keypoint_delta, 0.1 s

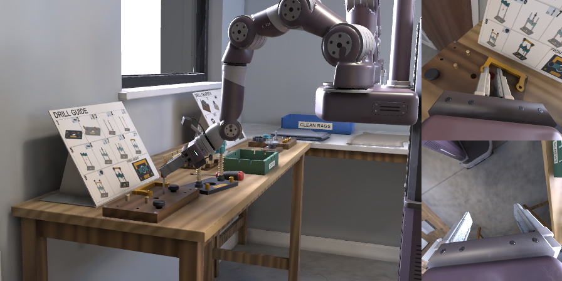R 564 102 1911, 0 100 0, -81 0 58, 94. L -126 314 1501, -83 56 0, 0 0 100, 14. Base. Camera 407, 0 15 99, 100 -2 0

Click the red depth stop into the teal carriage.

R500500500500500500500500500 L499487500501500486501500515 B500500500
